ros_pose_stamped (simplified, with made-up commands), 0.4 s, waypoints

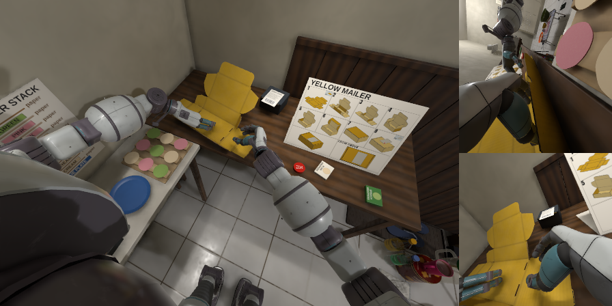R 630 153 856, 26 81 -53, 95 -32 -1, 43, tips 22 25 154, 30 89 155, 6 90 155. L 669 364 823, 63 -19 -76, 22 97 -6, 76, tips 21 -10 153, 30 -106 154, 6 -106 155. Base. Camera 111 22 1521, 51 18 -84, 34 -94 0
right_pose: {position: {x: 0.6297, y: 0.1528, z: 0.8556}, orientation: {x: -0.712, y: -0.509, z: -0.389, w: 0.288}}
right_gripper: {position: 0.0435}
right_thumb: {thumb_x: 0.0217, thumb_y: 0.0255, thumb_z: 0.1535}
right_index: {index_x: 0.0296, index_y: 0.0889, index_z: 0.1549}
right_middle: {middle_x: 0.0058, middle_y: 0.0898, middle_z: 0.1546}
left_pose: {position: {x: 0.6688, y: 0.3639, z: 0.8235}, orientation: {x: 0.096, y: 0.932, z: -0.067, w: 0.343}}
left_gripper: {position: 0.0756}
left_thumb: {thumb_x: 0.0208, thumb_y: -0.0102, thumb_z: 0.1528}
left_index: {index_x: 0.0298, index_y: -0.1061, index_z: 0.1541}
left_middle: {middle_x: 0.0055, middle_y: -0.1062, middle_z: 0.1549}
base: {forward: 0.0000, left: 0.0000, turn_left: 0.000}

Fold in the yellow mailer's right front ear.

right_pose: {position: {x: 0.5600, y: 0.1732, z: 0.8481}, orientation: {x: -0.715, y: -0.527, z: -0.372, w: 0.271}}
right_gripper: {position: 0.0284}
right_thumb: {thumb_x: 0.0218, thumb_y: 0.0369, thumb_z: 0.1516}
right_index: {index_x: 0.0296, index_y: 0.0799, index_z: 0.1529}
right_middle: {middle_x: 0.0058, middle_y: 0.0833, middle_z: 0.1537}
left_pose: {position: {x: 0.6673, y: 0.3633, z: 0.8116}, orientation: {x: 0.094, y: 0.935, z: -0.073, w: 0.335}}
left_gripper: {position: 0.0740}
left_thumb: {thumb_x: 0.0320, thumb_y: -0.0111, thumb_z: 0.1539}
left_index: {index_x: 0.0315, index_y: -0.1041, index_z: 0.1543}
left_middle: {middle_x: 0.0055, middle_y: -0.1061, middle_z: 0.1549}
base: {forward: -0.0001, left: 0.0000, turn_left: 0.000}
